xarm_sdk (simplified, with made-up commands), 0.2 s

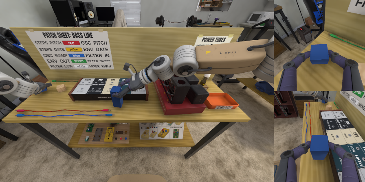R 462 97 122, 13 80 -58, 99 -16 0, 37, tips 0 -27 146, 0 27 147. L 584 602 39, 66 52 -54, 62 -79 0, 37, tips 0 27 146, 0 -27 146. Base. Head 0 41. Camera 122 2 422, 75 0 -66, 0 -100 0
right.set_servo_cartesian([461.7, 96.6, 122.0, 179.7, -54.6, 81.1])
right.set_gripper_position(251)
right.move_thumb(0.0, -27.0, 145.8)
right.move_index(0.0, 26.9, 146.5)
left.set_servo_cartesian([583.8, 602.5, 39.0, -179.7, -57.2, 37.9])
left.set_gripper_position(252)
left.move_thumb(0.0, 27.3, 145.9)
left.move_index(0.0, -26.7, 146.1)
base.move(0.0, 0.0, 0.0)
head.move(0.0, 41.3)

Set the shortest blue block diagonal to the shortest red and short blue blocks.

right.set_servo_cartesian([462.2, 94.7, 167.5, 179.7, -54.5, 81.1])
right.set_gripper_position(149)
right.move_thumb(0.0, -17.7, 142.9)
right.move_index(0.0, 12.8, 142.6)
left.set_servo_cartesian([574.2, 568.5, 68.7, -179.8, -57.1, 34.1])
left.set_gripper_position(151)
left.move_thumb(0.0, 18.6, 143.8)
left.move_index(0.0, -13.8, 143.1)
base.move(0.1, 0.2, 0.0)
